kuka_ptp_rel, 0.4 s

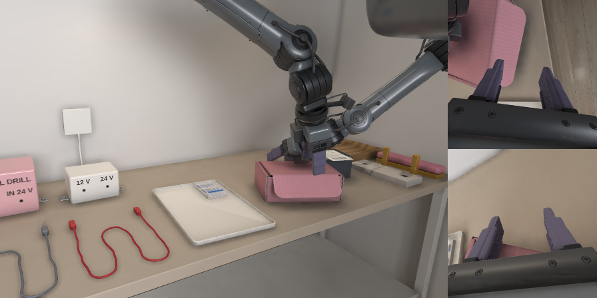R joints 66 19 -122 80 11 -44 -63, 598 -14 75, 79 28 -55, 17 -96 -24, 61. L joints 89 24 -127 127 -37 -41 -105, 334 29 149, 30 -33 -90, -93 13 -36, 54. Torso joints 670. Base. Camera -339 464 380, 92 -29 -26, -29 -96 3

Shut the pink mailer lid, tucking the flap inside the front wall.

R: PTP_REL {A1 -0.64, A2 2.33, A3 10.59, A4 -0.36, A5 -19.90, A6 8.00, A7 9.30}
L: PTP_REL {A1 0.02, A2 0.05, A3 -0.03, A4 -0.03, A5 0.05, A6 0.03, A7 -0.10}
